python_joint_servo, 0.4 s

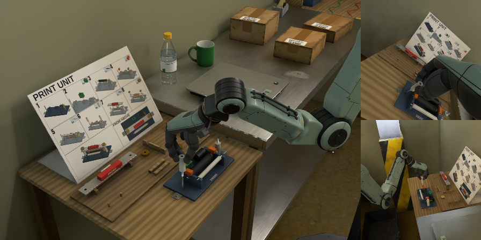R joints -6 16 109 -30 -99 43, 628 -33 91, 1 -1 -100, 66 -75 1, 7, tips 20 43 148, 31 69 150, 8 67 149, -13 51 67. Torso joints 718. Base. Camera 815 840 813, -17 -81 -56, -98 22 -2
arm.servo_j([-0.105, 0.284, 1.903, -0.527, -1.735, 0.743])
arm.gripper.move(0.007)
arm.move_thumb(0.020, 0.043, 0.148)
arm.move_index(0.031, 0.069, 0.150)
arm.move_middle(0.008, 0.067, 0.149)
arm.move_ring(-0.013, 0.051, 0.067)
torso.move(0.718)
base.move(0.000, 0.000, 0.000)

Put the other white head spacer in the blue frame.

arm.servo_j([-0.107, 0.264, 1.900, -0.529, -1.703, 0.762])
arm.gripper.move(0.000)
arm.move_thumb(0.021, 0.055, 0.144)
arm.move_index(0.030, 0.063, 0.148)
arm.move_middle(0.007, 0.061, 0.147)
